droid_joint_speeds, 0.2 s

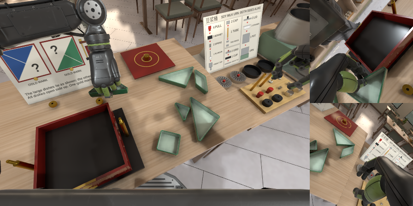R joints 84 95 -60 121 100 -74 6, 370 -373 219, -1 0 -100, 93 38 -1, 29, tips 15 25 124, 24 69 126, 6 68 125, -10 40 66, -21 39 60. L joints 104 37 -99 96 128 -99 -112, 394 159 143, 13 1 -99, 98 16 13, 0, tips 15 -41 125, 24 -54 125, 7 -55 125, -10 -42 56, -22 -42 51. Torso joints 361. Base. Head 0 55. Camera 94 -1 499, 57 0 -82, 0 -100 0

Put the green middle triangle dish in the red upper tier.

[0.00, 0.00, 0.00, -0.01, 0.00, 0.00, -0.01, 0.70, 0.000, 0.000, 0.000, 0.000, 0.000, 0.000, 0.000, 0.000, 0.000, 0.000, 0.000, 0.000, 0.000, 0.000, 0.000, 0.16, 0.93, 0.02, 0.58, 0.08, 0.23, 0.82, 1.00, 0.000, 0.000, 0.000, 0.000, 0.000, 0.000, 0.000, 0.000, 0.000, 0.000, 0.000, 0.000, 0.000, 0.000, 0.000, 0.000, 0.000, 0.000, 0.00, 0.00, 0.00]
